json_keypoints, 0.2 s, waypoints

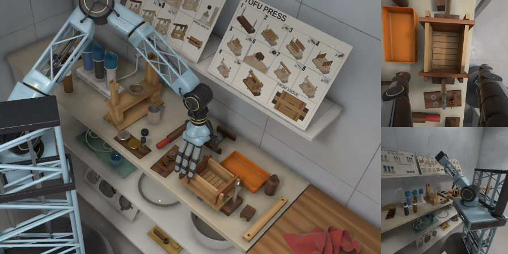R -53 -638 137, -16 -8 -98, -51 86 1, 152, tips 0 -93 176, 30 91 180, 0 90 178, -30 94 177. Camera -1097 -153 1422, 66 -27 -70, -30 -95 9
{"arm": {"points": [-34.3, -628.0, 254.8, -9.5, -711.8, 135.8, -97.3, -563.6, 137.8], "thumb": [0.0, -92.9, 175.7], "index": [30.3, 90.8, 179.9], "middle": [0.0, 90.4, 178.1], "ring": [-30.3, 94.4, 176.7]}}

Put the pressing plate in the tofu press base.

{"arm": {"points": [-34.3, -628.0, 254.9, -9.5, -711.8, 135.8, -97.3, -563.6, 137.9], "thumb": [0.0, -92.8, 175.8], "index": [30.3, 95.6, 176.6], "middle": [0.0, 89.7, 178.2], "ring": [-30.3, 90.2, 178.1]}}
